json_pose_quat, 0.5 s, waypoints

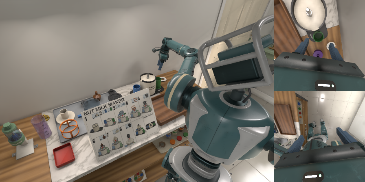R 333 -116 1419, 0 0 -100, 0 -100 0, 110. L 465 606 1074, -14 15 -98, 75 66 0, 68. Base. Camera -530 -31 1734, 59 52 -62, 66 -75 0
{"right": {"position": [0.333, -0.116, 1.419], "rotation": [0.000, -1.000, 0.000, 0.000], "gripper": 0.110}, "left": {"position": [0.465, 0.606, 1.074], "rotation": [0.095, -0.409, -0.907, -0.040], "gripper": 0.068}, "base": [0.000, 0.000, 0.000]}

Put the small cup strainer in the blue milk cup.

{"left": {"rotation": [0.095, -0.408, -0.907, -0.039]}, "base": [-0.024, 0.007, 0.000]}
